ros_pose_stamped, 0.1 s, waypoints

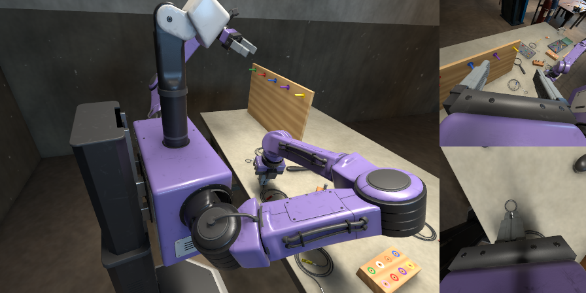R 371 24 16, 10 29 -95, 95 -32 0, 4. L 461 358 412, 57 -68 -45, -76 -65 2, 94. Base. Camera -64 -488 549, 37 77 -52, 91 -41 4
right_pose: {position: {x: 0.3708, y: 0.0243, z: 0.0158}, orientation: {x: -0.804, y: -0.574, z: -0.128, w: 0.091}}
right_gripper: {position: 0.0045}
left_pose: {position: {x: 0.4614, y: 0.3578, z: 0.4125}, orientation: {x: 0.775, y: -0.353, z: 0.473, w: 0.227}}
left_gripper: {position: 0.0940}
base: {forward: 0.0000, left: 0.0000, turn_left: 0.000}

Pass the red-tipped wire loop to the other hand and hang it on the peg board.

right_pose: {position: {x: 0.3720, y: 0.0239, z: 0.0390}, orientation: {x: -0.807, y: -0.569, z: -0.126, w: 0.092}}
right_gripper: {position: 0.0002}
left_pose: {position: {x: 0.4609, y: 0.3284, z: 0.3993}, orientation: {x: 0.747, y: -0.391, z: 0.471, w: 0.261}}
base: {forward: 0.0003, left: 0.0000, turn_left: -0.001}
